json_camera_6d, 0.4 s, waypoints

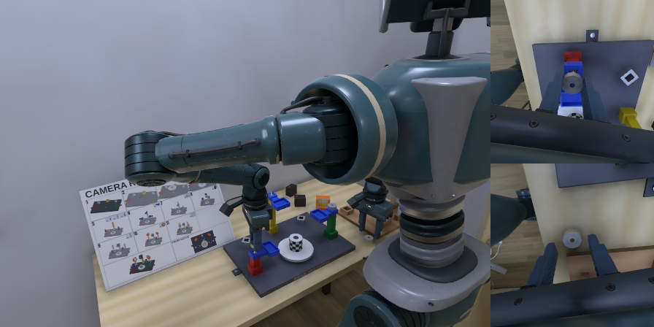R 409 222 981, 6 91 40, -59 -29 75, 44. L 29 222 838, 2 92 39, -24 -37 90, 27. Base. Camera 662, -6 -91 -40
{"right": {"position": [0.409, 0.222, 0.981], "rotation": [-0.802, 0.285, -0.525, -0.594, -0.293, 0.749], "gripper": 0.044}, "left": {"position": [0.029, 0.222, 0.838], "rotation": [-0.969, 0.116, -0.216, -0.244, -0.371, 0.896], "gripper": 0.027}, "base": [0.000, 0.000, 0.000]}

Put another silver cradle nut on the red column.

{"right": {"position": [0.409, 0.222, 0.981], "rotation": [-0.802, 0.285, -0.525, -0.594, -0.292, 0.749], "gripper": 0.044}, "left": {"position": [0.027, 0.233, 0.844], "rotation": [-0.970, 0.116, -0.215, -0.243, -0.371, 0.896], "gripper": 0.000}, "base": [0.000, 0.000, 0.000]}
